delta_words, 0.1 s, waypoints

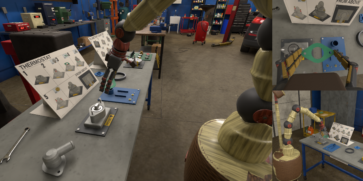R -137 340 653, -34 92 18, 20 -11 97, 116. Camera 1325, 0 50 86, 100 0 0

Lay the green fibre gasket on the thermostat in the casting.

R left 20 near 50 tipleft 1 close 2
